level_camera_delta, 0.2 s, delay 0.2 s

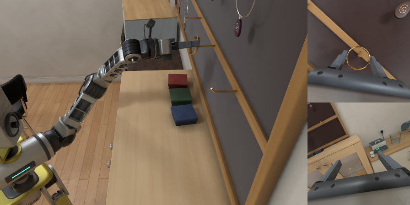R -540 675 240, 99 12 -7, -9 17 -98, 110. L 126 396 833, 98 1 22, 20 -47 -86, 67. Camera 724, -1 61 79, 100 1 0

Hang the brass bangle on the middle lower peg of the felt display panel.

R500500500 L530519500500500500496
